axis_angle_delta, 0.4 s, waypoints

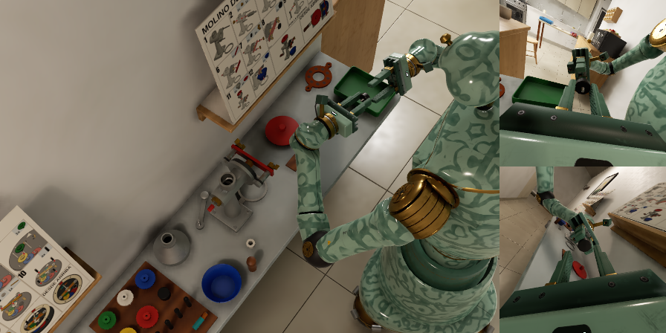R 382 -97 943, 19 98 8, 46 -16 87, 41. L 392 -48 952, -21 -97 -9, -96 19 20, 26. Base. Camera -8 819 2315, 34 -34 -88, -79 -62 -7

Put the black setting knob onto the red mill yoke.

right position: 0.6 2.7 0.5; rotation: 0.79 -0.29 -0.53 0.9
left position: 0.0 0.0 0.0; rotation: 0.95 0.31 0.03 0.3; gripper: 0.0
base: 0.0 0.0 0.0
